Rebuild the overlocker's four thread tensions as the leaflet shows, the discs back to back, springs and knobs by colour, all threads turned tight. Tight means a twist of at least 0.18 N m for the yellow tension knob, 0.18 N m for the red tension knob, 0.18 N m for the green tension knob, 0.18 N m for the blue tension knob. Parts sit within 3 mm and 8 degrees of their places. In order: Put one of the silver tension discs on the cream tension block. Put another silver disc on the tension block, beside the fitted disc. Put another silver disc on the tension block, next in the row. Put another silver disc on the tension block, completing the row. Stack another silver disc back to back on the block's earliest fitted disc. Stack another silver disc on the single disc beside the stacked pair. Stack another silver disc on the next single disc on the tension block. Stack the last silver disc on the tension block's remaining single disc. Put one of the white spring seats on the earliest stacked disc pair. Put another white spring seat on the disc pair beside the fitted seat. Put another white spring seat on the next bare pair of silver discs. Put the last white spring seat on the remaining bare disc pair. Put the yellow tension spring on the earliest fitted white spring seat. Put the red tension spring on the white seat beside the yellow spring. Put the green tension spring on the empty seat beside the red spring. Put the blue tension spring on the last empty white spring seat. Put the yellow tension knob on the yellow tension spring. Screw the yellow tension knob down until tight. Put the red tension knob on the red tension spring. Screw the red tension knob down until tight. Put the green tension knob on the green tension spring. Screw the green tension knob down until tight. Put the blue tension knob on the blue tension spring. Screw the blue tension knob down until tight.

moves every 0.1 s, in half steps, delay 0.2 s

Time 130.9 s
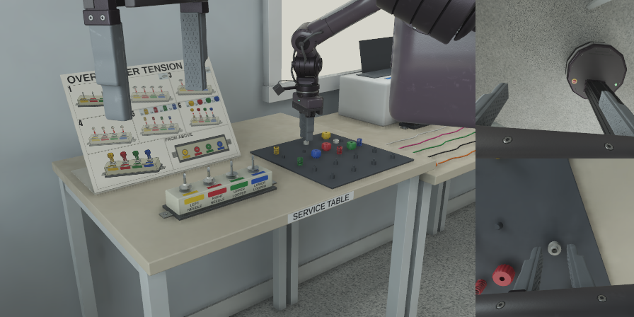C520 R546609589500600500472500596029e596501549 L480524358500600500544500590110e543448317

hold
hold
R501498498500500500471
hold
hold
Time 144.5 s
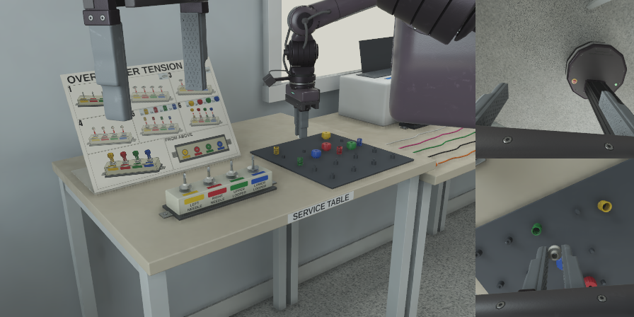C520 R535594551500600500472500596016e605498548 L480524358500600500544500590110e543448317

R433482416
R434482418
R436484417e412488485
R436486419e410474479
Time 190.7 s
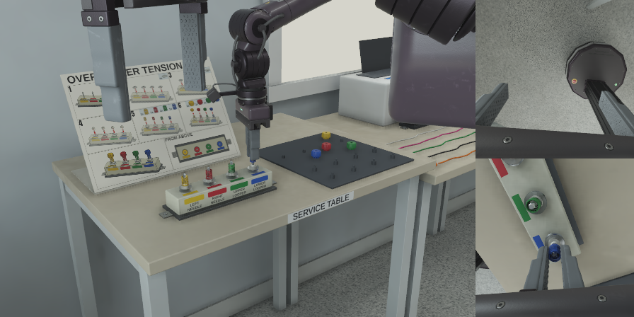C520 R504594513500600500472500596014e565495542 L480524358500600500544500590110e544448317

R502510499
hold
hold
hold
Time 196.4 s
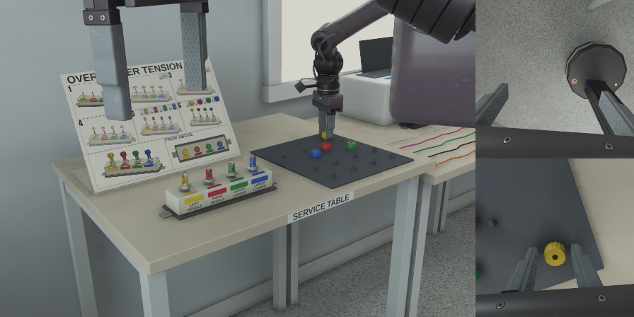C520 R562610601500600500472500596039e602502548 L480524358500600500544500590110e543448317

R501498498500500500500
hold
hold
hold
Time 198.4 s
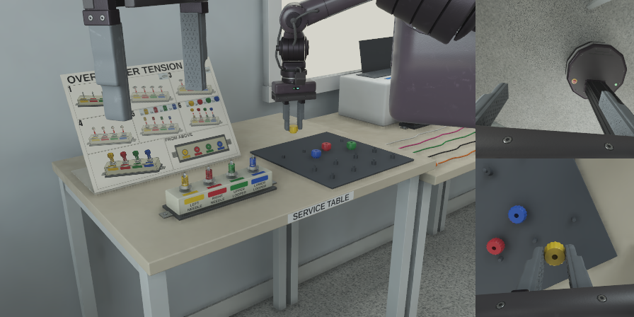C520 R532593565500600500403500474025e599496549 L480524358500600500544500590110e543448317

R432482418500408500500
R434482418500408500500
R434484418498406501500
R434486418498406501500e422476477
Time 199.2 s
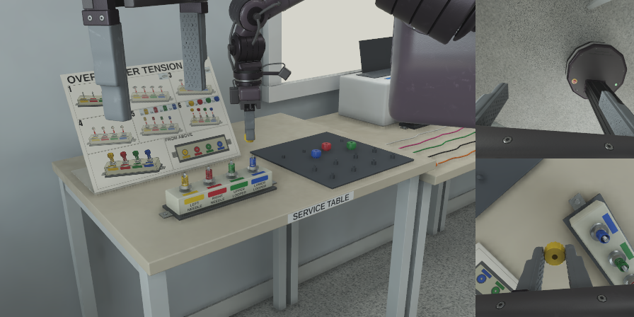C520 R501587528501600500513500401025e569487543 L480524358500600500544500590110e544448317

R434496419501406502500
R434496419500406500500
R434496419500406500500
R434496418498408501500
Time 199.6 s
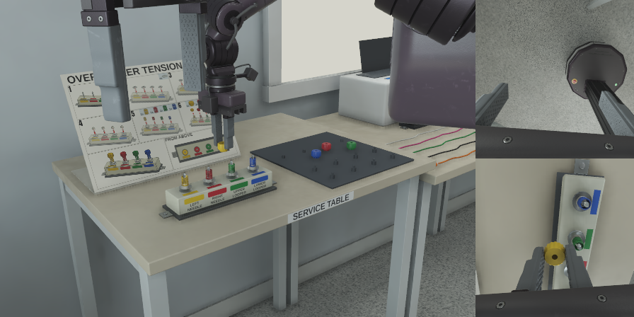C520 R485586510500600500576500435025e551483532 L480524358500600500544500590110e544448317

R438498425498408501500
R448504438500406500500
R463508455501416502500
R482514474499434502500
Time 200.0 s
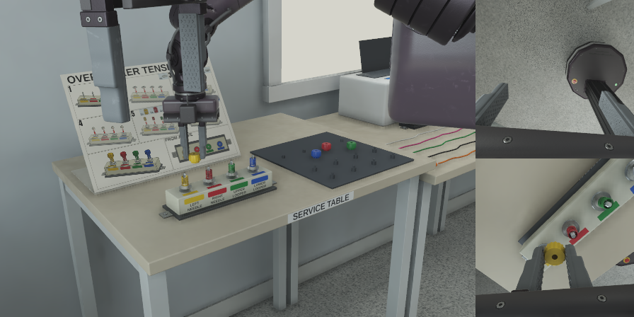C520 R471586493501600500600499501025e536481515 L480524358500600500544500590110e544448317

R493512492498458501500
R500506500500482500500
hold
hold
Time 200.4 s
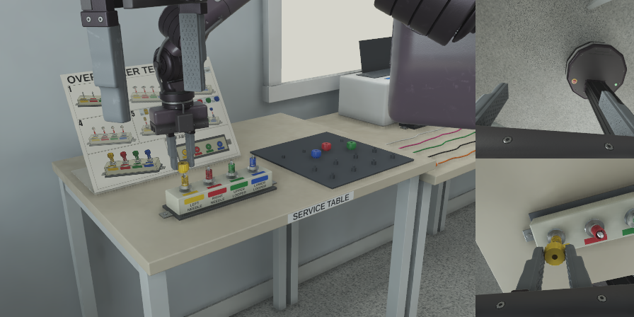C520 R466589488500600500591500542025e530481506 L480524358500600500544500590110e544448317

hold
hold
hold
R506500505
hold
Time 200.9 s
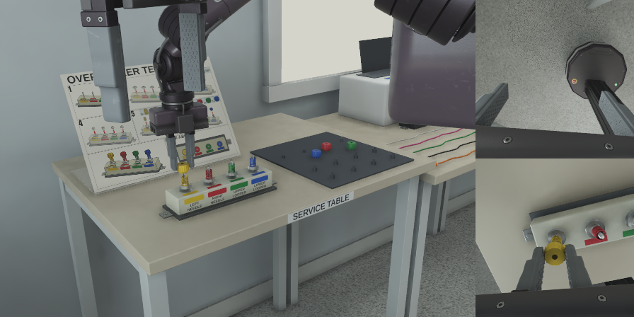C520 R466589488500600500590499543025e530481506 L480524358500600500544500590110e544448317

hold
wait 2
R504500501
R506502500
R504506501
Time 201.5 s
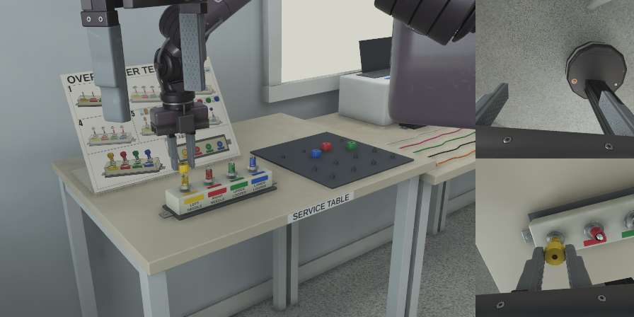C520 R467589488500600500590499543025e530481506 L480524358500600500544500590110e544448317

R502508501
hold
hold
R504502501500548500500
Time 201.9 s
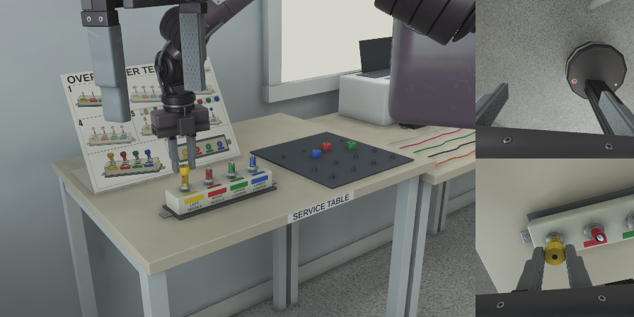C520 R467591488500600500590499543025e530482506 L480524358500600500544500590110e544448317

R504504501500598500500
R502504501500614500500
R502504501500616500500
R502504501501618502500
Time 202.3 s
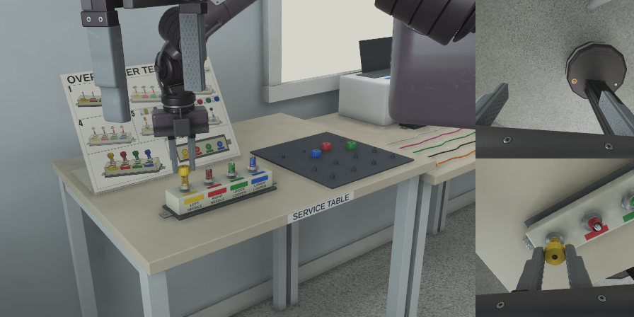C520 R467591488500600500600500508025e530485508 L480524358500600500544500590110e544448317

R502504501501618502500
R502504501500616500500
R502504501500616500500
R502504501501618502500e502526506
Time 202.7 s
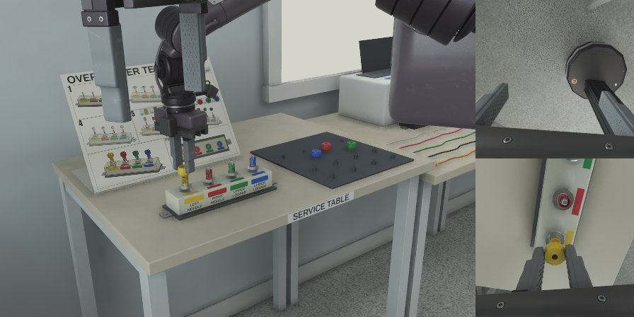C520 R467591488500600500569500428025e531492511 L480524358500600500544500590110e544448317

R502504501501618502500e501512502
R502504501500616500500e497502497
R502504501500616500500e497504497
R502504501500618500500e497506497 Le492498502
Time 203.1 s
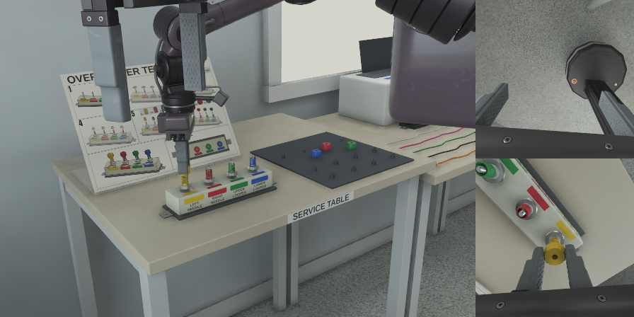C520 R467591488500600500488500401025e532496513 L480524358500600500544500590110e544448317

R502504501500618500500e497502497
R502504501500616500500e496506495 Le496498501
R502504501500616500500e497504497
R502504501500618500500e498502494
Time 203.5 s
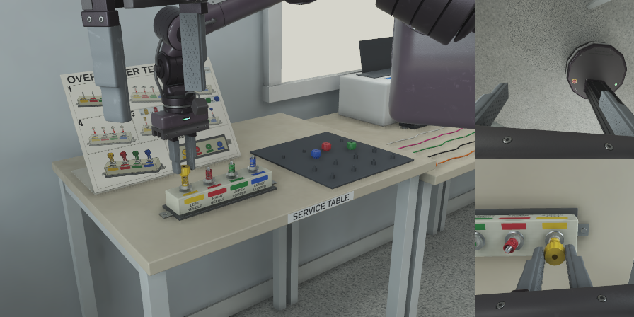C520 R467591488500600500416500446025e532496513 L480524358500600500544500590110e543448317

R502504501500618500500e496502495
R503504503500616500500e497504497
R503504503500616500500e496504495 Le496500501
R502504501500618500500e496504495 Le500508506
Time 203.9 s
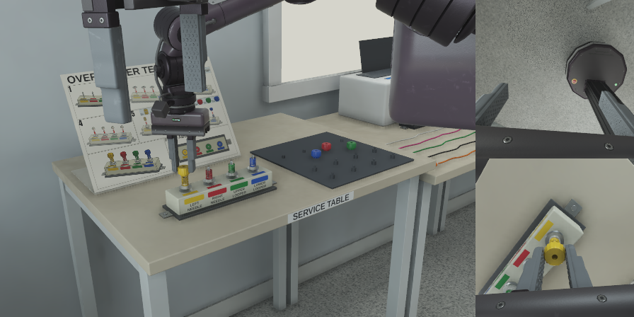C520 R467591488500600500405500531025e532496513 L480524358500600500544500590110e543448317

R504504501500618500500e499508496
R504504501500616500500e497504497
R504504501500616500500e496498495
R504504501500616500500
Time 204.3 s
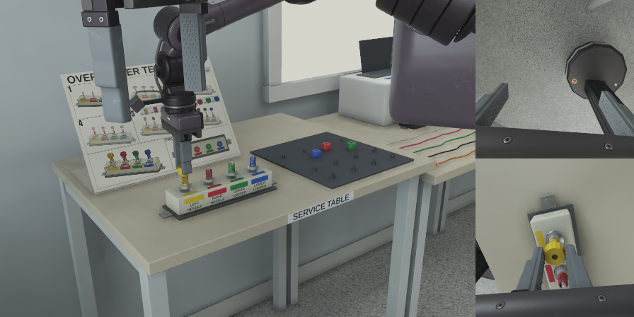C520 R467591488500600500465500594025e532497513 L480524358500600500544500590110e544448317

R504504501500608500500e498520501
R504504501500566500500
R504504501500522500500
hold
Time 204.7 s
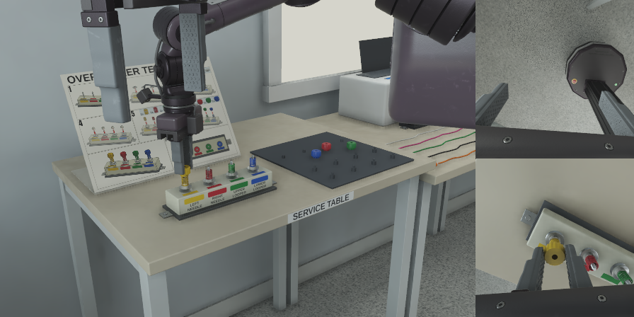C520 R467591488500600500548500588025e532498513 L480524358500600500544500590110e544448317

hold
R502498501
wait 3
R502498501500500500511
hold
hold
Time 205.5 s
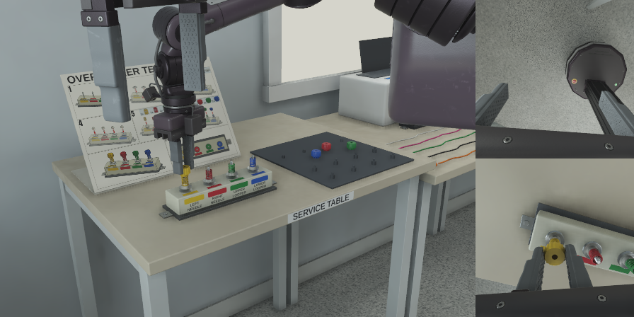C520 R467591488500600500556500583025e532498514 L480524358500600500544500590110e544448317

hold
hold
hold
R504500499500482500500
R504504501500436500500
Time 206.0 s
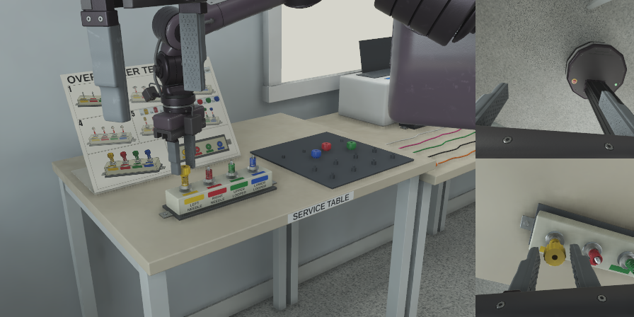C520 R467591488500600500556500583036e532498513 L480524358500600500544500590110e544448317

R504504501500400500500
R504502501500388500500e495472489
R504498501500384500500
R504498501500384500500
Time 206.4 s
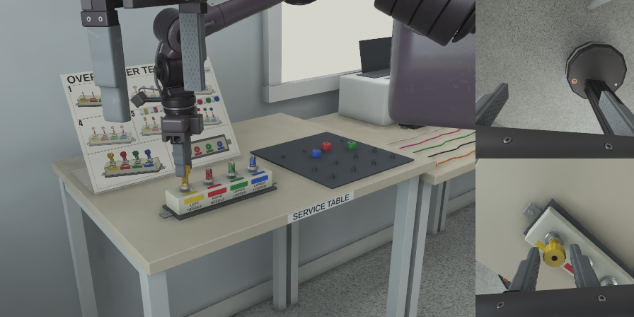C520 R467592488500600500506500600036e532496513 L480524358500600500544500590110e544448317

R502498499500384500500
R502500501500384500500e491470478
R502500501500386500500e493480483
R502498501500386500500e498494494
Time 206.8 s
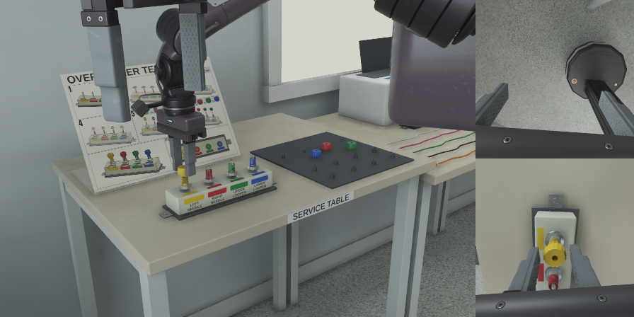C520 R467592488500600500426500567036e531490510 L480524358500600500544500590110e544449317

R504500501500384500500e499498496
R504500501500384500500e496502493
R502500501500384500500e496504495
R502500501500384500500e496504495
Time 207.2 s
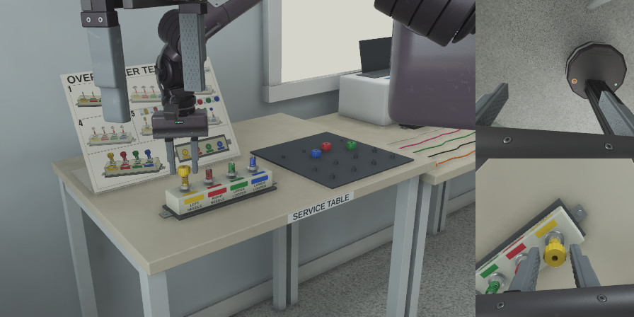C520 R467592488500600500401500485036e531487509 L480524358500600500544500590110e544449317

R502498501500384500500e497506497
R504498499498384501500e498508499
R504500501498386501500e498508499
R504500501500386500500e496502493
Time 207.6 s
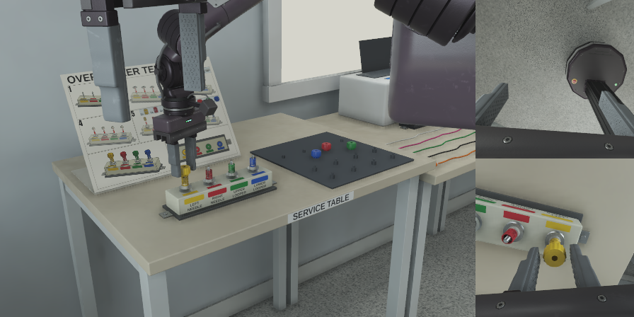C520 R467592488500600500449500414036e530487508 L480524358500600500544500590110e544448317

R502500501500384500500e495500491
R502498499500384500500e496502493
R502498501498384501500e500502500
R504500501498384501500e501504502
